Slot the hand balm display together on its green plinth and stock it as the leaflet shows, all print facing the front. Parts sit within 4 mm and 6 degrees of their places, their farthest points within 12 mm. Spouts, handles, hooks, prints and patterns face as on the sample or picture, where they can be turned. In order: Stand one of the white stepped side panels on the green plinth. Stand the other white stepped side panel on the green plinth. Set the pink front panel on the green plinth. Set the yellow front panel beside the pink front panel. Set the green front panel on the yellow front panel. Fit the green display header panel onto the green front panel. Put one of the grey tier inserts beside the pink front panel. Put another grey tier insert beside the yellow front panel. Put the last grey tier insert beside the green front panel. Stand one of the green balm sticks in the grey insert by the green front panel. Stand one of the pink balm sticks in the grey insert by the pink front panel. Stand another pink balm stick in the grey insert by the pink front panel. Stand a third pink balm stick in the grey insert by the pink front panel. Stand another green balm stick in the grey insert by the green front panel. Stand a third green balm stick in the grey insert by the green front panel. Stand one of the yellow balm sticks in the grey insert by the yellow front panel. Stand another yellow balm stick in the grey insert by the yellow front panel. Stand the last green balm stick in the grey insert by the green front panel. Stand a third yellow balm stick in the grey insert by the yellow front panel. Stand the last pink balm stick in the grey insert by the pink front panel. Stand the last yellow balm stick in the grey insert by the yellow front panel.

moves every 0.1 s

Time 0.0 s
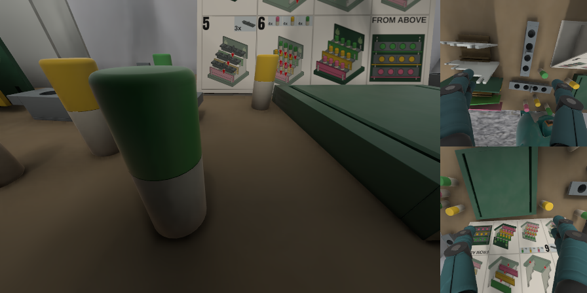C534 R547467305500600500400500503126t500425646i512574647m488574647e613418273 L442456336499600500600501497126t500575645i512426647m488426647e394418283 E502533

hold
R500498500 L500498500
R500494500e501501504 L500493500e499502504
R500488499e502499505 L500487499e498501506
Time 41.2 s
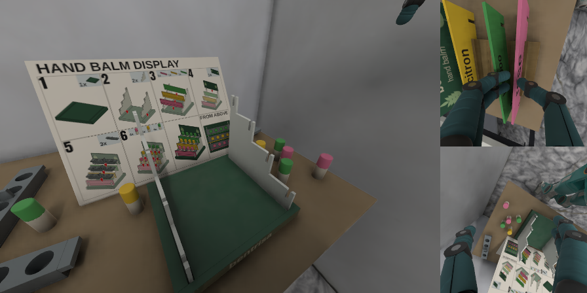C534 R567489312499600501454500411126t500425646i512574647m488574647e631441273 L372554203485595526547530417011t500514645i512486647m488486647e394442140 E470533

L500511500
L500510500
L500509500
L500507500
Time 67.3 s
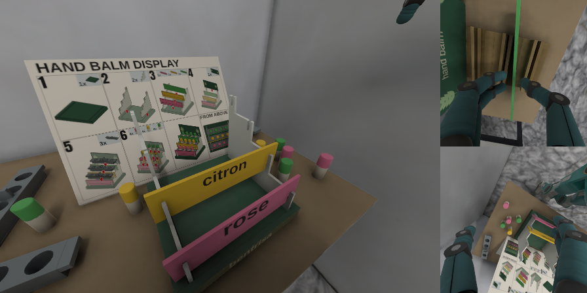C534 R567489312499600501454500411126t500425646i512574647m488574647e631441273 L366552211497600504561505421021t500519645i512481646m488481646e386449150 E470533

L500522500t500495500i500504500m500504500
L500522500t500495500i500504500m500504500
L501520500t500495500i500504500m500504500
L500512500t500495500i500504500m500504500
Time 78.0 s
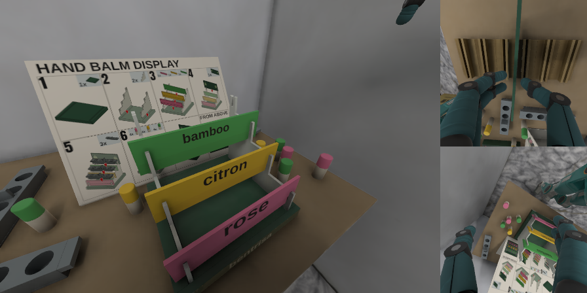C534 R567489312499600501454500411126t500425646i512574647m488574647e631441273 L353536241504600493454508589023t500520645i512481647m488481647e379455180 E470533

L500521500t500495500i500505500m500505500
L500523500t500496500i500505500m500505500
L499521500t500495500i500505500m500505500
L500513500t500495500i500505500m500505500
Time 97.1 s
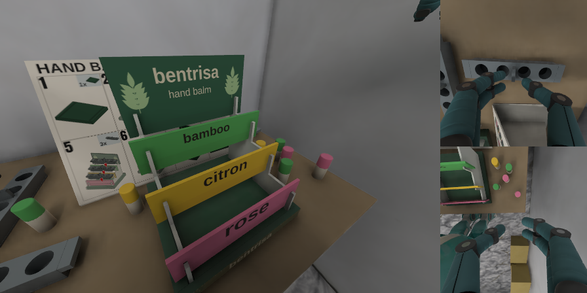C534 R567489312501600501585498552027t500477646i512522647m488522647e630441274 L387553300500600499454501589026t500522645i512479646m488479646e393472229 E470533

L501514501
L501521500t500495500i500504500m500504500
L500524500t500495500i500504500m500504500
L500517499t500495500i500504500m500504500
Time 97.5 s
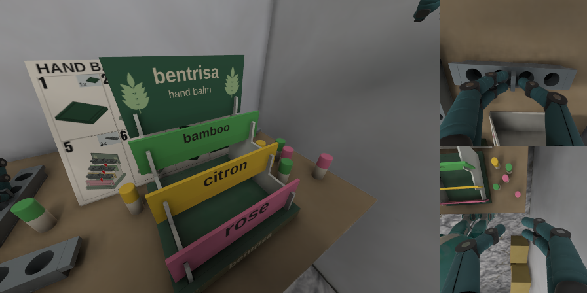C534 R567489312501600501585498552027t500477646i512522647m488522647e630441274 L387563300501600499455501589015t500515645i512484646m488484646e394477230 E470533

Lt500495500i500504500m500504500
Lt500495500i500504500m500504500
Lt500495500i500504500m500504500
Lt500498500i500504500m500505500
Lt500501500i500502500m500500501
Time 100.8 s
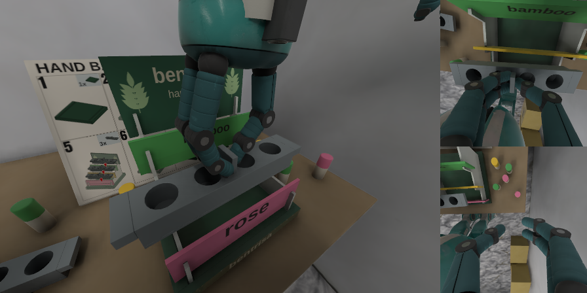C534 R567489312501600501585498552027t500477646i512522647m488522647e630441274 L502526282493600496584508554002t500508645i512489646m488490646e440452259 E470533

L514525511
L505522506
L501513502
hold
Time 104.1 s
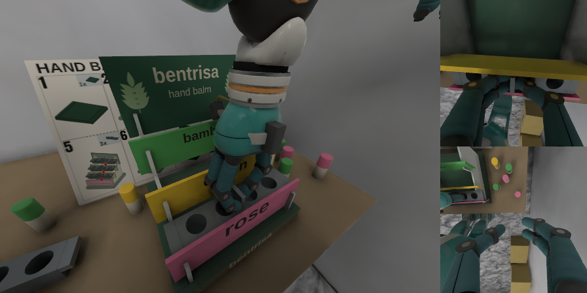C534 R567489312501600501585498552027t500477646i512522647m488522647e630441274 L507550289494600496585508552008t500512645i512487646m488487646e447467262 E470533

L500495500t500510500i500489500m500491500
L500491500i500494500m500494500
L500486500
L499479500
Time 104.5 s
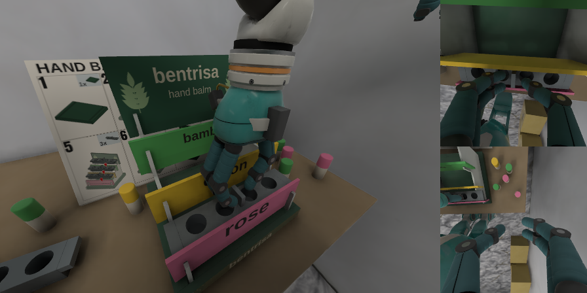C534 R567489312501600501585498552027t500477646i512522647m488522647e630441274 L507545289493600496585508552026t500522645i512479646m488479647e446464262 E470533

L498467499
L495457498
L489452492
L480452486
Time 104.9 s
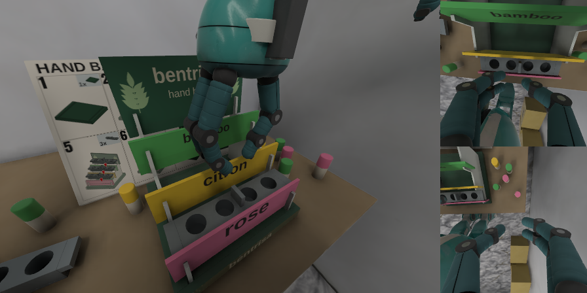C534 R567489312501600501585498552027t500477646i512522647m488522647e630441274 L505528287494600496585507552026t500522645i512479646m488479647e441454260 E470533

L467458479
L457465472500500499500e454473476
L452471468
L451474467
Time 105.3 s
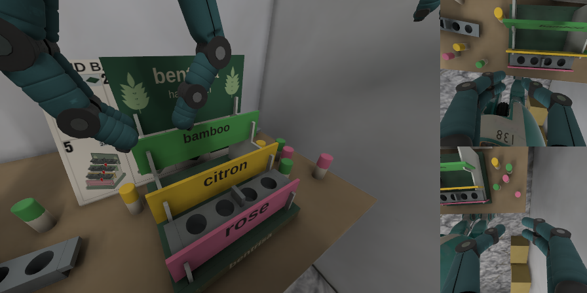C534 R567489312501600501585499552027t500477646i512522647m488522647e630441274 L485511274495600497585506552026t500522645i512479646m488479647e422442250 E470533

L450477467500500500500
L449478467
L448479466
L449480466500500499500
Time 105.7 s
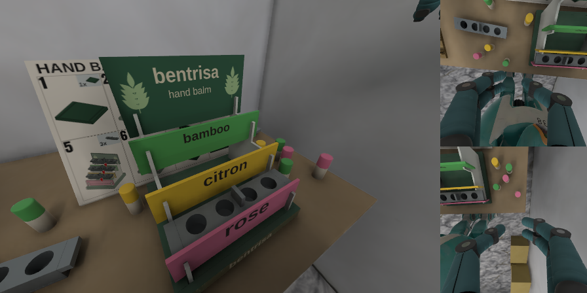C534 R567489312501600501585499552027t500477646i512522647m488522647e630441274 L462501259495600498585505552026t500522645i512479646m488479647e401437230 E470533

L449481466e462494436
L449482466e469494432
L449482466
L449483466500500499500
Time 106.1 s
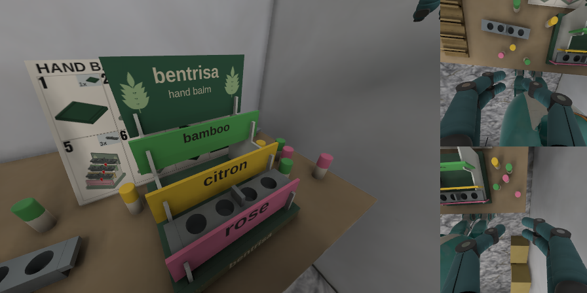C534 R567489312501600501585499552027t500477646i512522647m488522647e630441274 L440492244497600498585503552026t500522645i512479646m488479647e386435200 E470533

L448484466
L448485466
L448486466
L448487466500500500500
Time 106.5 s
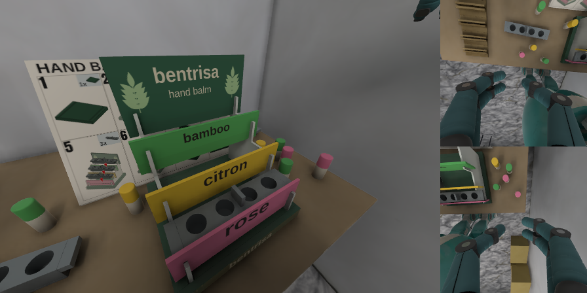C534 R567489312501600501585499552027t500477646i512522647m488522647e630441274 L417486228499600499585502553026t500522645i512479646m488479647e384439167 E470533

L448489466
L450491467
L458499472
L469507480
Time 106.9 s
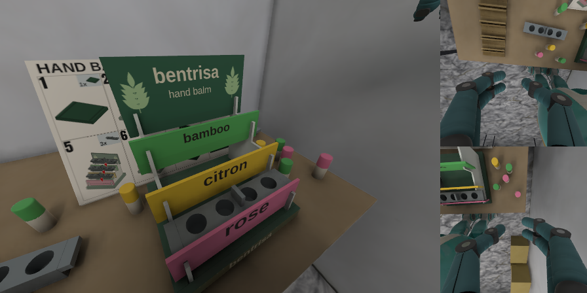C534 R567489312501600501585498552027t500477646i512522647m488522647e630441274 L398484215500600499585501553026t500522645i512479646m488479647e392440144 E470533

L481514488
L491518494
L497512498e501503497
L499504500e499503499
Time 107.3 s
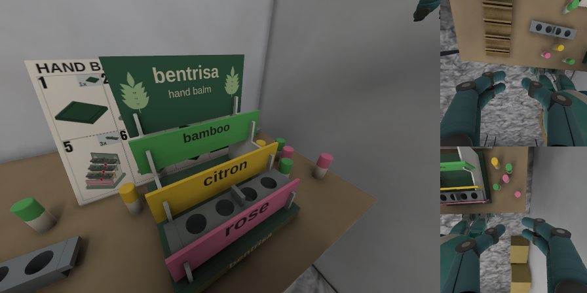C534 R567489312501600501585498552027t500477646i512522647m488522647e630441274 L394490213499600499585501552026t500522645i512479646m488479647e395441139 E470533

Le499502500
hold
hold
B501501501
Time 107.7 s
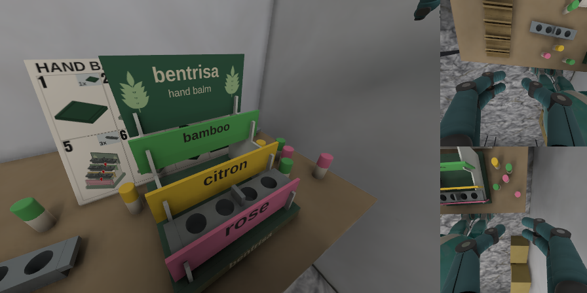C534 R567489312501600501585498552027t500477646i512522647m488522647e630441274 L394489213499600499585502552026t500522645i512479646m488479647e395442139 E470533

B508505511
B521512528
L497502502 B533519544
B538523550
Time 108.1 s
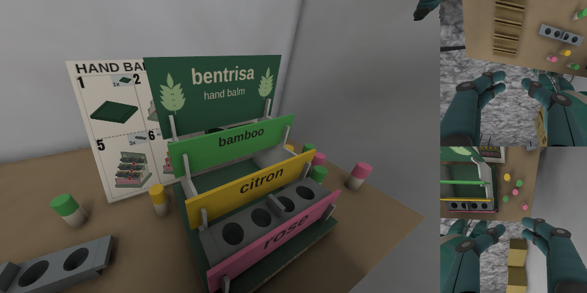C534 R567489312501600501585499552027t500477646i512522647m488522647e629441274 L394489213498600499585502553026t500522645i512479646m488479647e394442140 E470533

B535522546
B524515533
B510506515
hold
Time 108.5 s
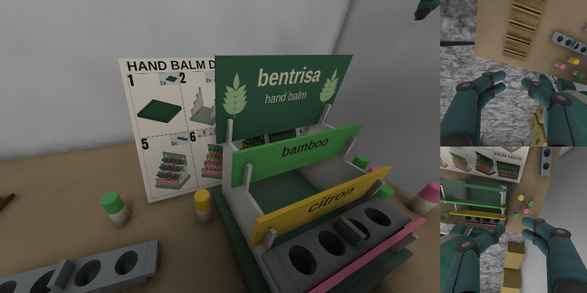C534 R567488312502600501585498552027t500477646i512522647m488522647e630440274 L394490213499600499585501552026t500522645i512479646m488479647e395441139 E470533

hold
hold
hold
hold
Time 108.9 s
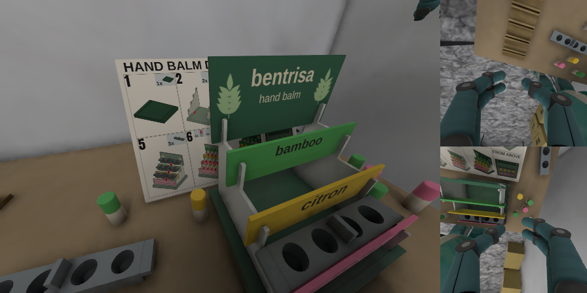C534 R567489312501600501585498552027t500477646i512522647m488522647e630440274 L394490213499600499585501552026t500522645i512479646m488479647e395441139 E470533

hold
hold
R502492506
R504486514500501500500
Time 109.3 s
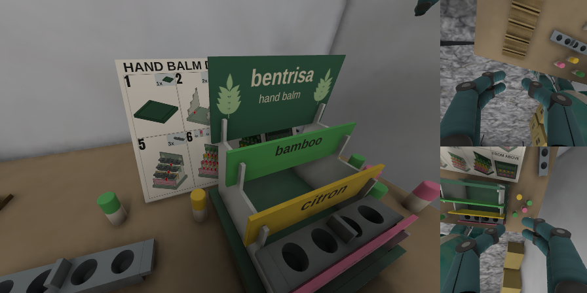C534 R568486314501600501585498552027t500477646i512522647m488522647e630440274 L394489213499600499585502552026t500522645i512479646m488479647e395442139 E470533

R507491526500504500500
R511502537500509500500
R512520543500516500500
R511536546500524500500
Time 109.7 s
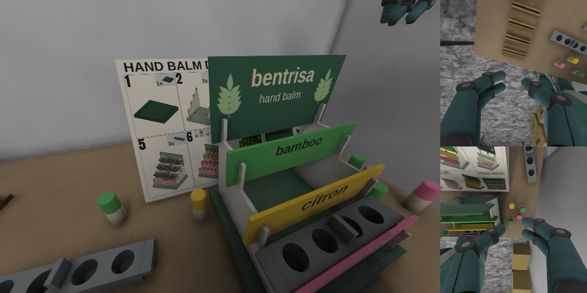C534 R572491330501600500594499535027t500477646i512522647m488522647e627441280 L394489213499600499585502552026t500522645i512479646m488479647e395442139 E470533

R510545547500531500500
R508548546501536500500
R505550545501540500500
R502551545501543500500
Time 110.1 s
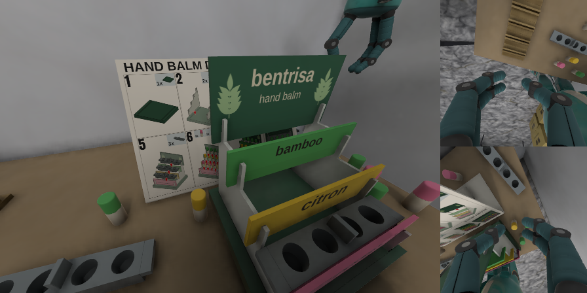C534 R575511350500600499598500480027t500477646i512522647m488522647e621446291 L394489213499600499585502552026t500522645i512479646m488479647e395442139 E470533

R499551544501542500500
R496551544501540500500e473521532
R492549545501536501500
R489546547501531500500
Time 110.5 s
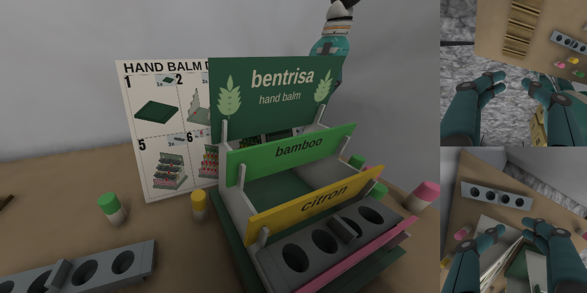C534 R573533370499600499571500430027t500477646i512522647m488522647e609456305 L394490213499600499585502552026t500522645i512479646m488479647e395442139 E470533

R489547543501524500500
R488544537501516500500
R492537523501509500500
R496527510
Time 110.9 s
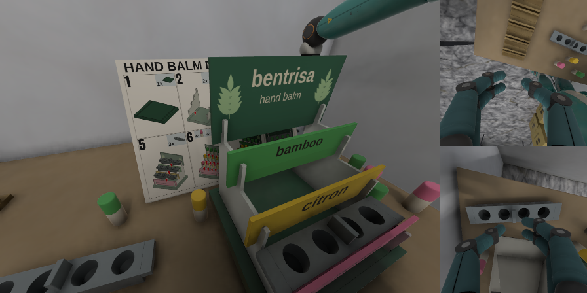C534 R569550384499600499555500417027t500477646i512522647m488522647e592470315 L394490213499600499585502552026t500522645i512479646m488479647e395442139 E470533

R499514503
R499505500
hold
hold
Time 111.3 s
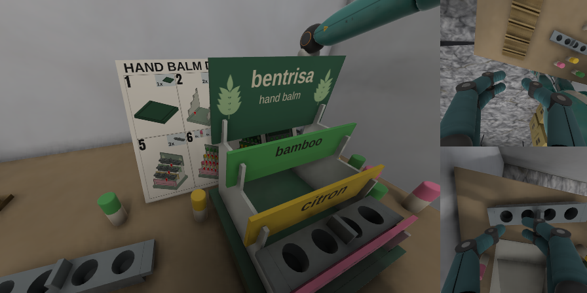C534 R569552384499600500555500417027t500477646i512522647m488522647e591473316 L394490213499600499585502552026t500522645i512479646m488479647e395442139 E470533

hold
hold
R501493500
R502487498
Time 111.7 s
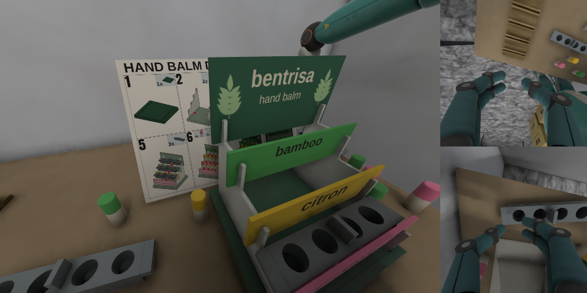C534 R569550384499600500555501417027t500477646i512522647m488522647e591472316 L394490213499600499585502552026t500522645i512479646m488479647e395442139 E470533

R508488489
R514494481
R519499476500501500500
R518504477
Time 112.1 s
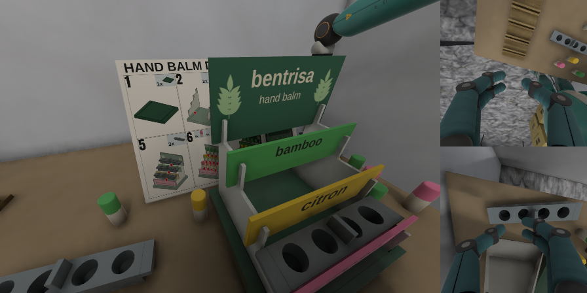C534 R576548375499600500555501416027t500477646i512522647m488522647e601467311 L394490213499600499585501552026t500522645i512479646m488479647e395442139 E470533

R512509485500500500500
R505512493
R501508498
hold
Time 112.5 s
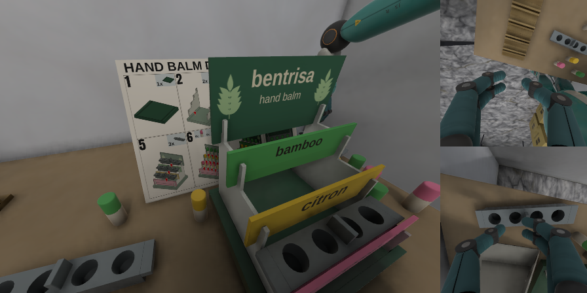C534 R578552372499600500555501416027t500477646i512522647m488522647e605466309 L394490213499600499585502552026t500522645i512479646m488479647e395442139 E470533

hold
hold
hold
R501493500
R502487497
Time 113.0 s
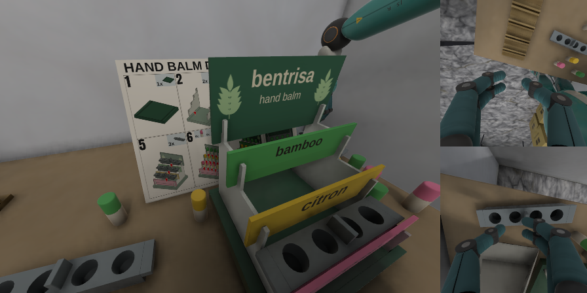C534 R578550372499600500555501416027t500477646i512522647m488522647e606466308 L394490213499600499585502552026t500522645i512479646m488479647e395442139 E470533

R507490489
R512498483
R511507486
R505512493
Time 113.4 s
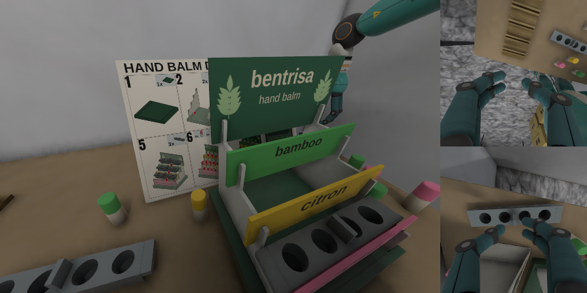C534 R582550367499600500555501416027t500477646i512522647m488522647e611463305 L394490213499600499585502552026t500522645i512479646m488479647e395442139 E470533

R501509498
hold
hold
hold
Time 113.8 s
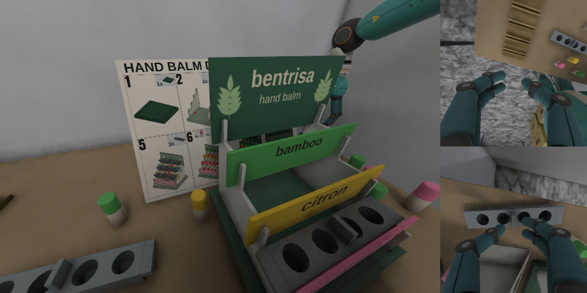C534 R582552366499600500555501416027t500477646i512522647m488522647e611463305 L394490213499600499585502552026t500522645i512479646m488479647e395442139 E470533

hold
R500507500t500504500i500495500m500495500
R500514500500499500500t500505500i500494500m500494500e496504504
R500522500t500505500e494507505
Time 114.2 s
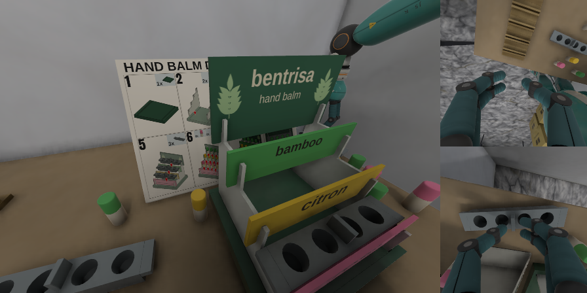C534 R582556366499600500555501417019t500481646i512517647m488517647e610464306 L394489213499600499585502552026t500522645i512479646m488479647e395441139 E470533

R499524501t500505500i500494500m500494500
R500516500t500505500i500494500m500494500
Rt500505500i500494500m500494500
Rt500505500i500494500m500494500
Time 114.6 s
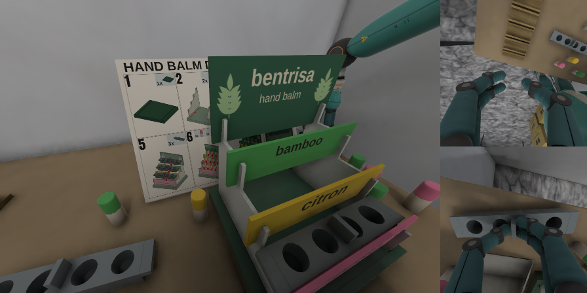C534 R582561367499600500556501417007t500487646i512511647m488511647e608467307 L394489213499600499585502552026t500522645i512479646m488479647e395442139 E470533

Rt500505500i500494500m500494500
Rt500501500i500498500m500497500
Rt500508496i500493497m500494497
R501500500t500516492i500488494m500488494
Rt500522488i500484491m500484491
